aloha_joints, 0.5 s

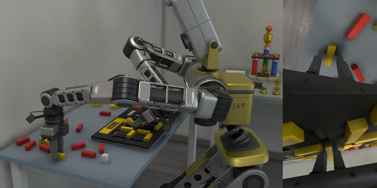R joints 115 -7 -117 135 -108 102 -16, 319 -64 35, 73 -32 -61, 40 92 0, 15. L joints 105 15 -126 51 -58 76 12, 590 167 23, 0 0 -100, -26 -97 0, 33. Torso joints 233. Base. Camera 277 1220 592, 1 -95 -31, -100 -1 0
[1.826, 0.258, -2.193, 0.887, -1.009, 1.332, 0.215, 0.30, 2.001, -0.123, -2.044, 2.351, -1.887, 1.777, -0.275, 0.14, 0.233, 0.000, 0.000, 0.000]

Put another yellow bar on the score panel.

[1.829, 0.258, -2.192, 0.886, -1.008, 1.336, 0.214, 0.30, 2.013, -0.117, -2.040, 2.354, -1.879, 1.767, -0.280, 0.00, 0.231, 0.000, 0.000, 0.001]
